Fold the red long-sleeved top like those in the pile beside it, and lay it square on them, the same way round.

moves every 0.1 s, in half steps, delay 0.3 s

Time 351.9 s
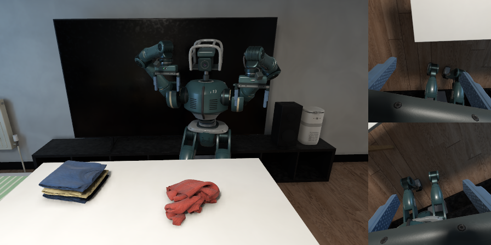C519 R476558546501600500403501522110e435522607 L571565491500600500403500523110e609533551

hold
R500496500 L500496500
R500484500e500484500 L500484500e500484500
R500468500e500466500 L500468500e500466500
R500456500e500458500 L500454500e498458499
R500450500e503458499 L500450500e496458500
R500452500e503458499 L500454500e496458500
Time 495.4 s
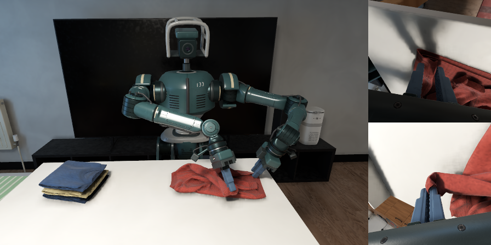C519 R539615409531581450483556581003e451555457 L569625450460588525487522403020e625569502

R497500498501502498500 L509482489
R497500498 L510482490503494499504
R497500498499502497500 L512480491506484497500
R495500497 L517480491507476495503
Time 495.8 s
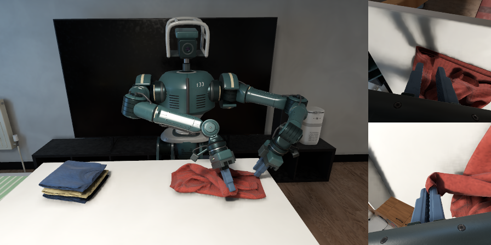C519 R539615408531581450485556582003e451555457 L570621448460588525487522403023e625568501

R494502499499502497500 L519478490507472495500
R494502499 L521478491509472496503
R495502497501502498500 L523478492509472496500
R495502497501504498500 L524476491509472496504
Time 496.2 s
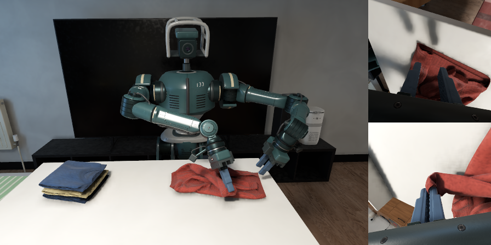C519 R537615408532580450487556582003e449555457 L574617446459588523504527404030e626566502

R494502499 L523474492509472496500
R494502499498502499500 L520476493509472496503
R495502497499502497500 L517476494509474496500
R497502498 L514476492509474496503
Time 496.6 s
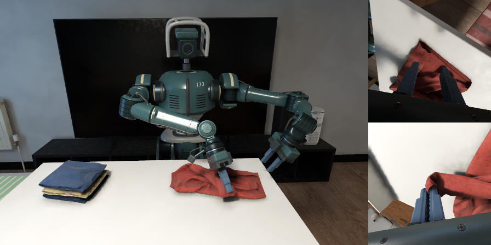C519 R536616408532580450489556582003e448556457 L579611444457588520525533409037e627564503

R497500498501502498500 L511476493508472498500
R496500500 L510476494510472499503
R496502500498502499500 L510476494510472499500
R497502498498502499500 L509476496510472499503e504482505
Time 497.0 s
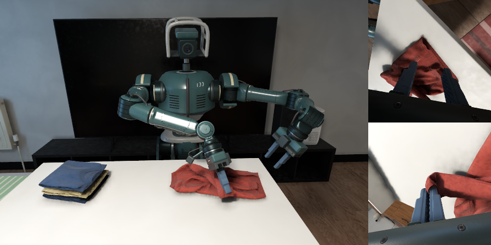C519 R535616407532580449491556582003e447556457 L582606442455588517544538419043e627562505

R497502498e497494501 L509476496510474499500e503484506
R497500498501502498500 L507474495510474499503
R497500498 L507476495510472499500
R496502500499502497500 L507474495510472499503
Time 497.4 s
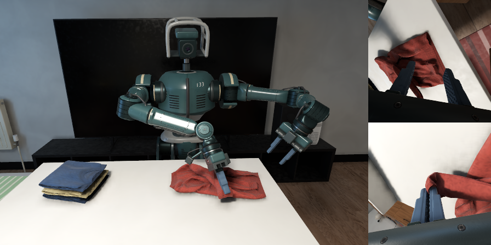C519 R534616407532579448493557582003e446556457 L584600441453587514561544434049e628560506

R496502500 L507474495510472499500
R497502498 L505474496510472499503
R497502498500502500500 L505476496510474499500
L502478497510476499500
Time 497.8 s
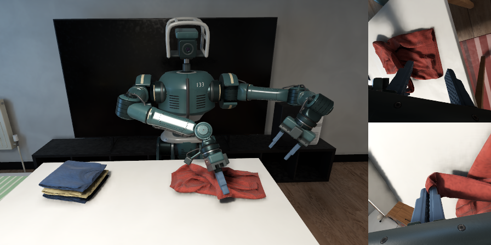C519 R533616407533579448495557582003e445556457 L586595440451587510574548452055e629558507

R498500499501502498500 L501482498507482500500
R498500499 L501490498503490499500
L500496500
L500500500500498500500
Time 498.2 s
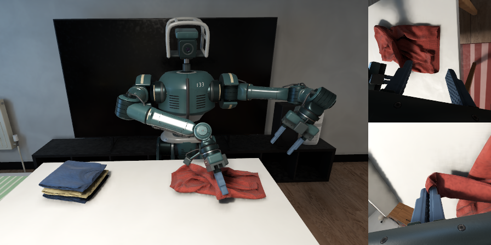C519 R533617407533579448496556583003e445556457 L586590439450586507581550469058e629557507

L500500500
hold
R502496501500502500500
R504488505503504499500
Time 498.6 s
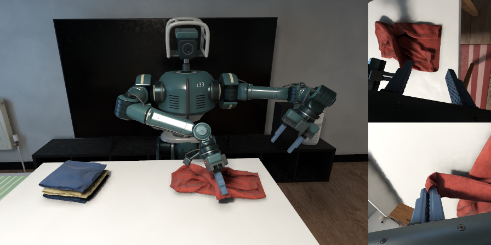C519 R533617406533579448496556583003e445556457 L587589439450586506582550471058e629557508

R508480507508508498500
R510472510513514498500
R512468511514516496500
R513470514514516496500
